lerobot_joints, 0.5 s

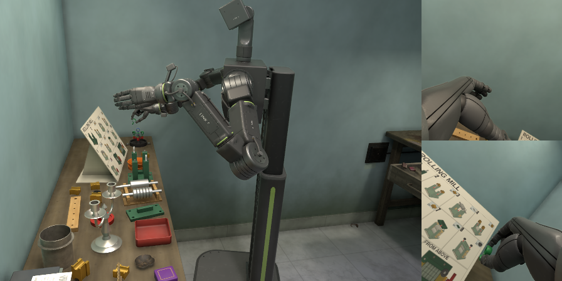R joints 64 64 -96 112 -26 -44 108, 578 -240 188, 62 9 -78, 77 11 63, 7, tips 13 25 105, 13 53 106, 6 36 57, -8 35 50, -18 34 46. L joints -19 50 54 138 71 -60 85, 421 356 445, 63 -71 -31, -75 -67 1, 81, tips 13 10 103, 18 -89 104, 3 -90 105, -11 -90 102, -24 -88 86. Torso joints 800. Base. Camera 100 1440 689, 5 -94 -33, -100 -6 5
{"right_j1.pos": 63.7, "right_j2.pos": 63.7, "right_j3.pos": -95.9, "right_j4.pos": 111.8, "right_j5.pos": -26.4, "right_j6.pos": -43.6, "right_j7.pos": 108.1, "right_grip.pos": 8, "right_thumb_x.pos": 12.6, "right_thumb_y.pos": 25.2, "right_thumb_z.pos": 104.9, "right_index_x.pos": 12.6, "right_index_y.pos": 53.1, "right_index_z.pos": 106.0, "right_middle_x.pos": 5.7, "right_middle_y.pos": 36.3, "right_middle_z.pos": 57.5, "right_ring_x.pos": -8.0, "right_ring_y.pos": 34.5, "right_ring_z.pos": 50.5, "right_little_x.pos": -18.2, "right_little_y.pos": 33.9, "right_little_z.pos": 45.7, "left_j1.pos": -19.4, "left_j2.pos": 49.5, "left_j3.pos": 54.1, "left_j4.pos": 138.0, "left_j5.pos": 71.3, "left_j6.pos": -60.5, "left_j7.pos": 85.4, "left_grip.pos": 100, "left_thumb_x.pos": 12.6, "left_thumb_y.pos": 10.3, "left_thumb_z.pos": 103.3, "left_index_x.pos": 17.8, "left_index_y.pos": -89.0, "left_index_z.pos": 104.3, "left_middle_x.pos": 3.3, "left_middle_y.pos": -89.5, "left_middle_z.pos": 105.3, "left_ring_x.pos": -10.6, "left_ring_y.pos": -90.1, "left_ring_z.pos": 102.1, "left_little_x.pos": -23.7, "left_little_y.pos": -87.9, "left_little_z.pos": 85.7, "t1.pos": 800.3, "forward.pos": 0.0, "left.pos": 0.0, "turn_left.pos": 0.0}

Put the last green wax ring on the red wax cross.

{"right_j1.pos": 63.8, "right_j2.pos": 63.6, "right_j3.pos": -95.9, "right_j4.pos": 111.8, "right_j5.pos": -26.3, "right_j6.pos": -43.7, "right_j7.pos": 108.0, "right_grip.pos": 0, "right_thumb_x.pos": 12.6, "right_thumb_y.pos": 33.4, "right_thumb_z.pos": 103.1, "right_index_x.pos": 13.7, "right_index_y.pos": 45.0, "right_index_z.pos": 103.9, "right_middle_x.pos": 5.6, "right_middle_y.pos": 36.2, "right_middle_z.pos": 57.8, "right_ring_x.pos": -8.0, "right_ring_y.pos": 34.6, "right_ring_z.pos": 50.4, "right_little_x.pos": -18.0, "right_little_y.pos": 34.0, "right_little_z.pos": 45.6, "left_j1.pos": -19.4, "left_j2.pos": 49.5, "left_j3.pos": 54.1, "left_j4.pos": 137.8, "left_j5.pos": 71.4, "left_j6.pos": -60.4, "left_j7.pos": 85.3, "left_grip.pos": 100, "left_thumb_x.pos": 12.6, "left_thumb_y.pos": 10.3, "left_thumb_z.pos": 103.3, "left_index_x.pos": 17.8, "left_index_y.pos": -89.0, "left_index_z.pos": 104.3, "left_middle_x.pos": 3.3, "left_middle_y.pos": -89.5, "left_middle_z.pos": 105.3, "left_ring_x.pos": -10.6, "left_ring_y.pos": -90.1, "left_ring_z.pos": 102.1, "left_little_x.pos": -23.7, "left_little_y.pos": -87.9, "left_little_z.pos": 85.8, "t1.pos": 800.2, "forward.pos": 0.4, "left.pos": -24.8, "turn_left.pos": -0.7}
